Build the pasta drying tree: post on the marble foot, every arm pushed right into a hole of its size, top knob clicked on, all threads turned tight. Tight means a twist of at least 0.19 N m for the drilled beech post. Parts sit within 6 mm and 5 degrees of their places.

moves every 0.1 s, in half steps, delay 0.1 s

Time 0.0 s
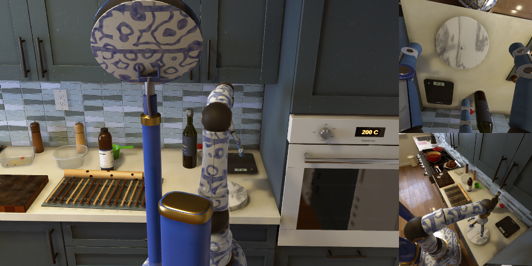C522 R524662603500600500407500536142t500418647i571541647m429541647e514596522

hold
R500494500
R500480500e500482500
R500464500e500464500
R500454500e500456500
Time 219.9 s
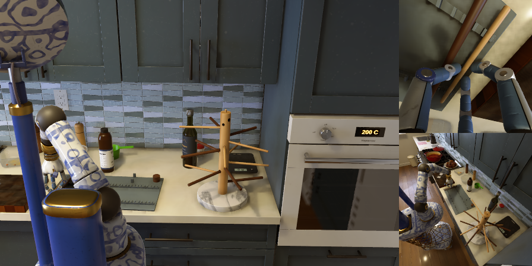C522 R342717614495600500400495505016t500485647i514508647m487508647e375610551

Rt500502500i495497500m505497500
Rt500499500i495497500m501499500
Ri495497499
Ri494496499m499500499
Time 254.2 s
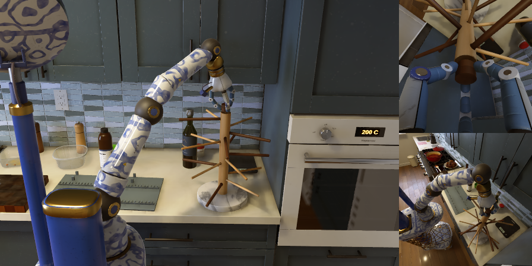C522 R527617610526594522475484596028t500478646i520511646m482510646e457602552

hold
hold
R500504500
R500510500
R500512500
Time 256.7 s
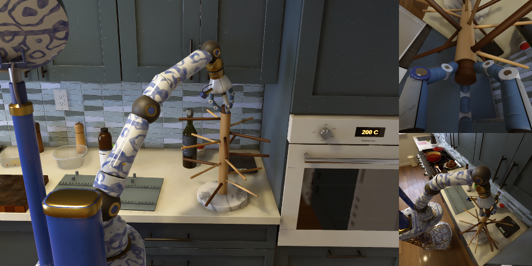C522 R527618610526594522475484596027t500479645i519511645m482510645e457601552

R500498500t500513494i485488492m516493492
hold
Rm515492492
Ri483489491
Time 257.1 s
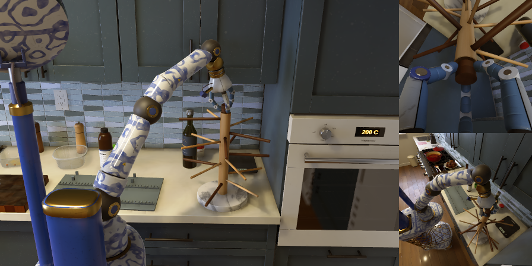C522 R527618610526594522475484596028t500478645i520511646m483511645e457601552

R500492500
R498482499
R498474499503500499500
R496464498506500496500
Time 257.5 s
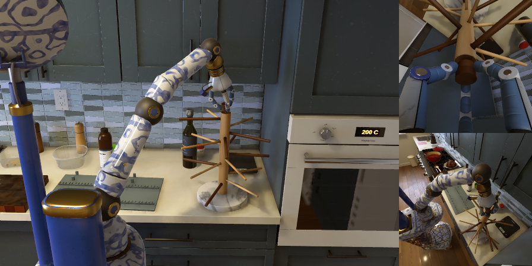C522 R527615610526594522475484596027t500478645i520511646m482511645e460604553

R494466498509500495500
R497482497
R498494499
hold
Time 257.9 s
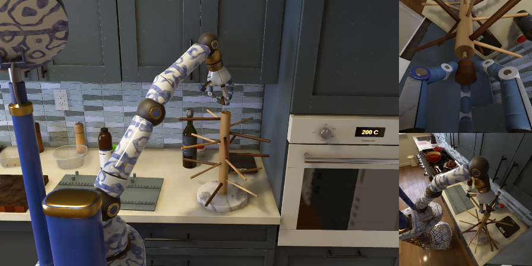C522 R526610609529592526475481595027t500478645i520511646m482511645e460603552

hold
hold
hold
hold
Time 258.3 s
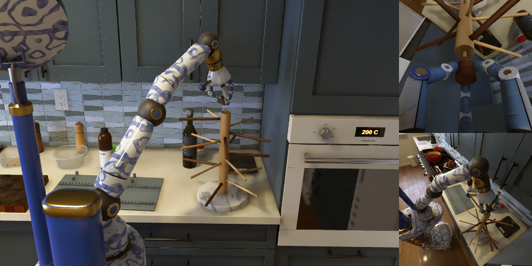C522 R527610609528592526475481595027t500478645i520511646m482511645e460603552

R501516498496498505500
R503532497492498509500
R504530500494500508500
R504520502
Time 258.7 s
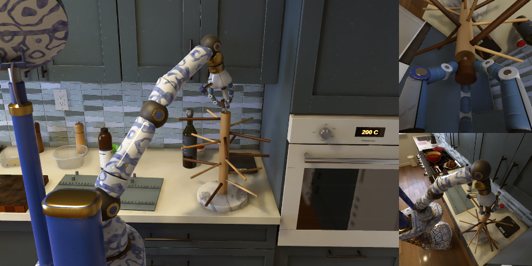C522 R527615609524594523475483595027t500478645i520511646m482511645e462605553

R500508500
R502506501m514491493
R501508503
R500508500
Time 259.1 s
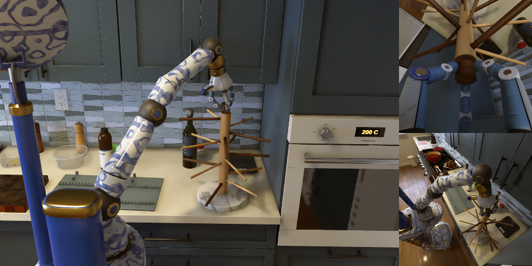C522 R527617610524594523475483595027t500478645i520511646m482510646e460603552

R498504499
hold
hold
hold
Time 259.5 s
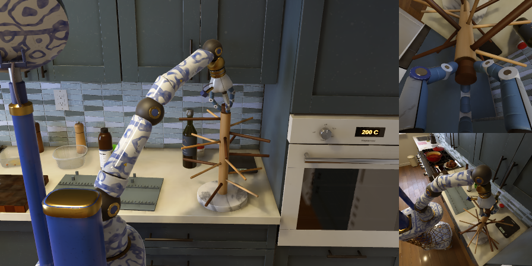C522 R527618610524594523475483595028t500478645i519511646m482510646e459602552

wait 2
R500504500
R500510500
R498512499e482490501
R499510497e484492502
R500510500t501515493i482487489m518490490e491496500
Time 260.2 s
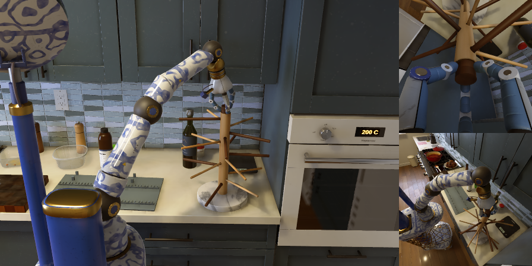C522 R527619609524594523475483595027t500479645i518512645m481510646e456601552

R500508500t501517492i480485488m522488488e497498501
R502500501t501519491i478483486m524487485e505504504
R501494503t501518491
R500494500t501519491m524488486
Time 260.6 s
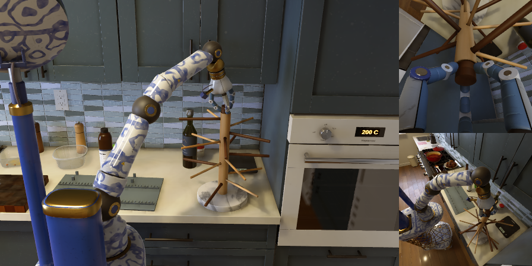C522 R527619610524594523475483595027t500479645i518511645m481510645e457602552

Rt501514494i485488492m517492492
Rt501513495m515493493
Rt501513495
Rt501513494
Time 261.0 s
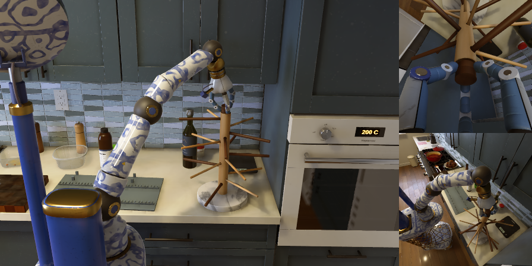C522 R527619609524594523475483595027t500478645i519511645m482510645e457602552

hold
R500500500
R500502500
R500508500
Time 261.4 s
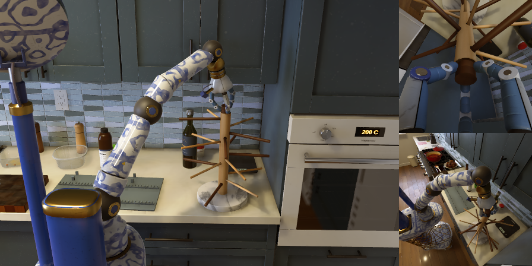C522 R527619610524594523475483595027t500478645i519511645m482510645e457602552

R498512499
R500514500t501514494i483487491m517491492
Rt501516493i481485489m520489490
R501506503t501517492i480483488m524488487
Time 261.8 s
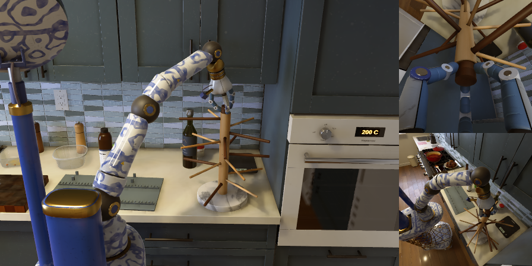C522 R527620609524594523475483595027t500479645i517513645m480511646e455600551

R501496503t501518491i479482486m525487485
R501492503t501518491
Rt501519491m524488486
R498496499t501513494i485487491m516493492
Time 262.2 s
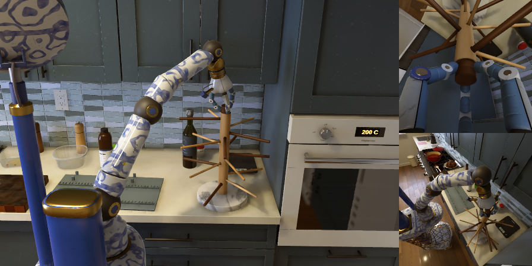C522 R527619609524594523476483595027t500479645i519511645m482510645e457602552

Rt501513494i485487492m515493493
Rt501513494
R500492500t501513494
R500482500
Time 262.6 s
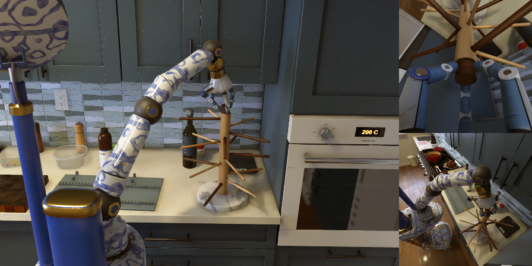C522 R527617609524594523475483595027t500478645i520511646m482511645e458602553

R498472499502500496500t501513494i484488491
R496462498506500492500t501514494i482488490m516491492
R494464499508500492500t501513494i483488491m514492493
R496480498504500495500t501513494
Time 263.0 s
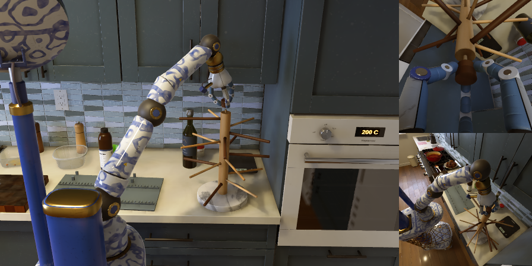C522 R526611609528592526475481595027t500478645i520511646m482511645e460603552

R500494500t501513494
hold
hold
hold
R501516498498500504500
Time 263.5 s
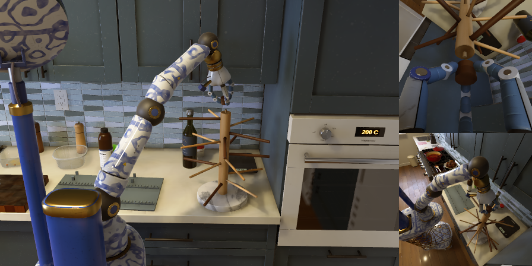C522 R526610609529592526475481595027t500478645i520511646m482511645e459603552

R503532497497500507500
R503530499
R502518501t501513494i483489491
R500508500t501514493i481488489m515491492
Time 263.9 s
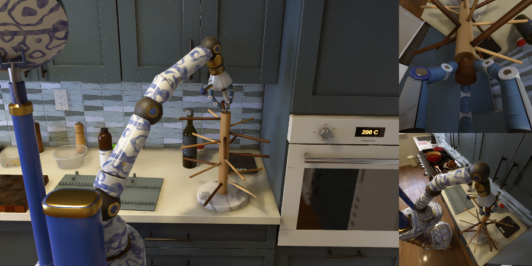C522 R527616609525593525475481595027t500478645i520511646m482511645e456601551

R502506501t501513494i482489490m514492493
R504508502t501513494
R500508500t501513494i483489491
R498506499
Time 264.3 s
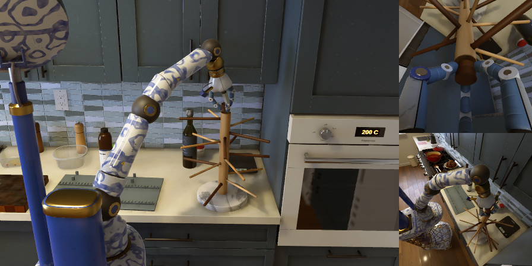C522 R527617609526593525475481595027t500478645i519511646m482510645e455600551

hold
hold
hold
R500506500
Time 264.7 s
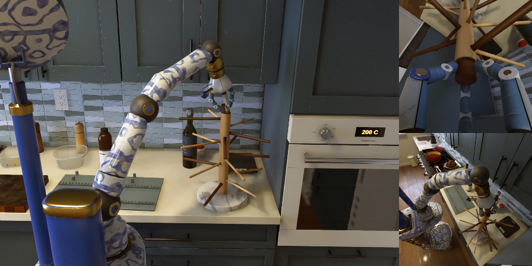C522 R527618609526593525475481595027t500478645i519511646m482510645e454600551

R500510500
R500512500
R500512500t501515493i481487489m517490492
Rt501517492i479485486m520489489
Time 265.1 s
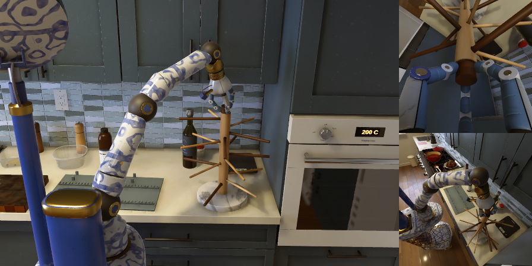C522 R527619609526593525475481595027t500479645i518512645m481511646e453598550

Rt501518491i477483485m523487487
R501502503t501518491i477482485
R499496502499500502500t501518492
Rt501518491
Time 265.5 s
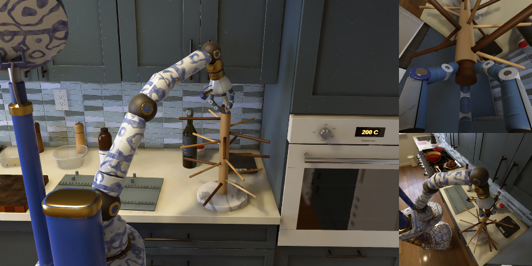C522 R527619609526594525475482595027t500479645i518512645m481510646e454599550

Rt501516493i480484488m520490490
Rt501513494i484487491m515493493
R500498500t501514494i483487490m516492492
Rt501513495i484487491m515493493
Rt501513495
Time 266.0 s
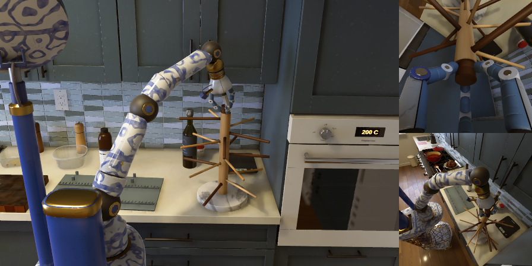C522 R527619609525594525475482595027t500479645i519511645m481510646e454600551

Rt501513494
hold
hold
R500502500
R500508500
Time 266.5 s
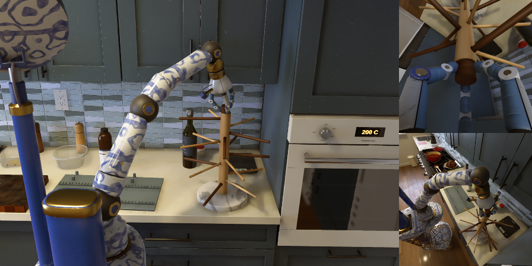C522 R527619609525594525475482595027t500479645i519511645m482510646e454599551

R500514500
R500516500t501515493i481486489m518491491
Rt501517492i480484487m521489488
R501508503t501518491i480482487m524488486
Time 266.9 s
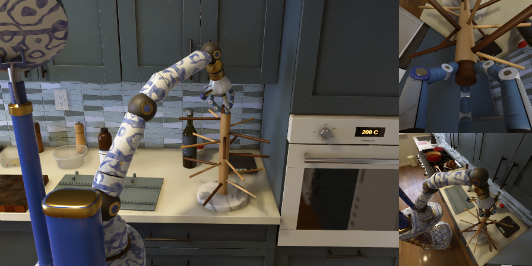C522 R527620609526593525475481595027t500479645i517513644m480511646e453598550

R501496503t501518491m525488486
R501492503t501518491i479482486
Rt501519491
Rt501517492i480484488m520490489
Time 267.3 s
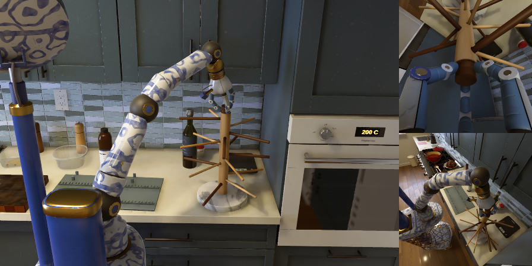C522 R527619609525594524475482595027t500479645i519511645m482510646e455600551

R500498500t501513495i485488492m515493493
Rt501513494i484488491
Rt501513494
R500492500t501513494
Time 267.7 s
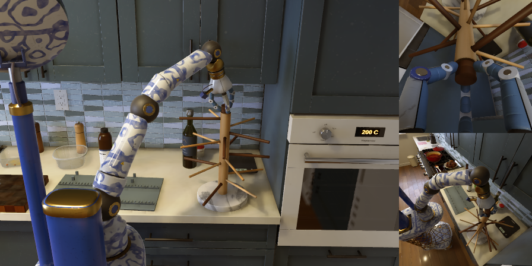C522 R527619609525594525475482595027t500478645i520510646m482511646e455600551

R500482500
R498472499501500498500
R496462500502500494500
R494464499505500493500t501514494
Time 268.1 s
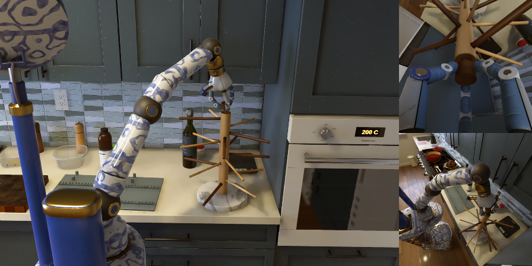C522 R527614609526593525475481595027t500478645i520510646m482511646e458602552

R496480498t501514494
Rt501513494m514492493
R502498501t501513494
Rt501514494
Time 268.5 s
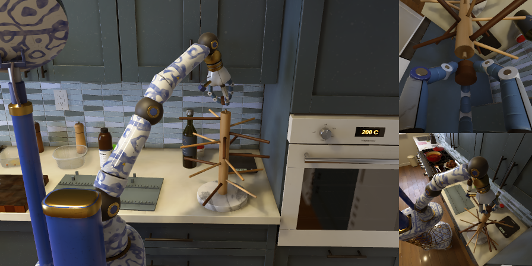C522 R526610609528592527475480595027t500478645i520510645m482510646e459602551

Rt501514494i483489491
hold
R500510500497500503500
R500528500491500507500
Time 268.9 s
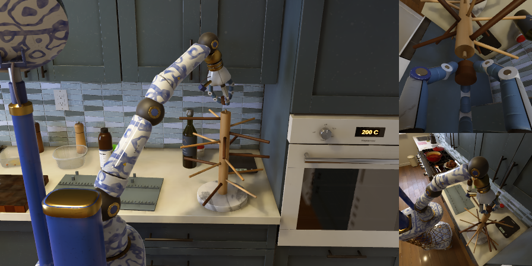C522 R526610609528592527475480595027t500478645i519511646m482510646e460603552

R502534501490500509500
R502524501
R501514498
R499506497t501515493i482488490m516491491
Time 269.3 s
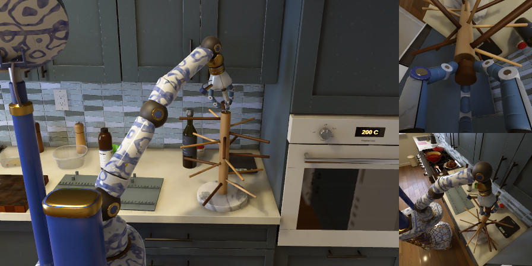C522 R527616609524595522475484596027t500478645i519511646m482510646e460604553

R502506501t501514494i483489491m514492493
R502508501t501513494
R502510501t501514493i482488490m515491492
Rt501516492i480486488m518490490
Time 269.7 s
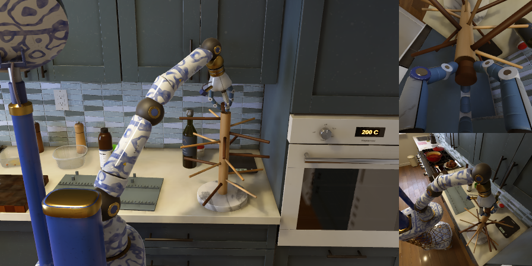C522 R527617609525594522475484596027t500479645i519511645m482510646e458602552

Rt501514493i481487489m516493491
Rt501512495i483488491m514494494
Rt501512495
Rt501513495m514495494
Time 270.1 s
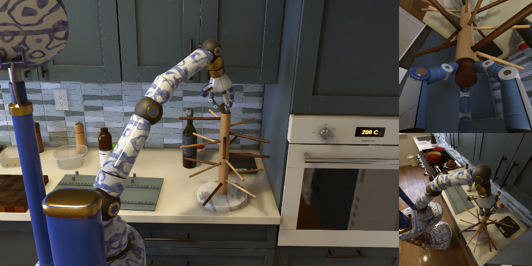C522 R527618609524594522475484596026t500479645i519511646m482509645e458602552

R499502502
R499506502
R499512502t501514493i482487489m516494492
R499514502t501516492i479485487m518492490
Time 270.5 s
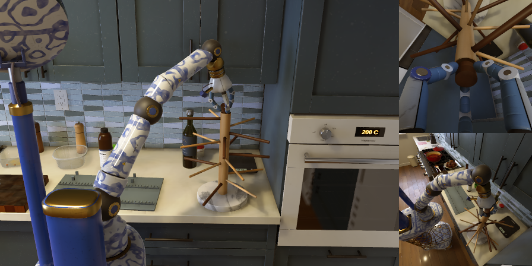C522 R527618609525594522475484596026t500479645i519511645m482509646e456601552

R499516502t501517491i477484485m521491488
R501516503t501518492i477482485m523490488
R500512504t501517492m523491488
R500502504t501516492i480482487m525493488
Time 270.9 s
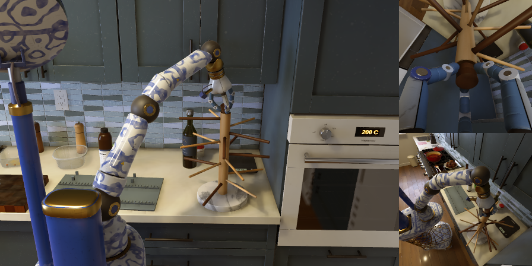C522 R527620609525594522475484596026t500481644i517512644m480508645e455600551

R501496503
R499496502t501517492i479482486
hold
hold
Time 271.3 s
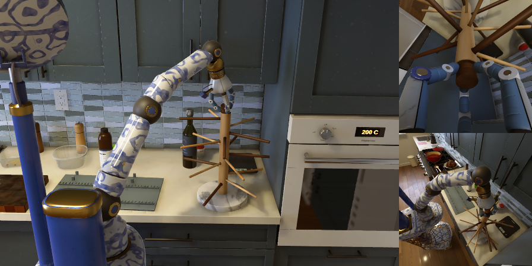C522 R527619609524595522476484596026t500480645i519511645m481508646e456601552

Rt501517492i477482485m524494487
R499500502
R499502502
R499506502
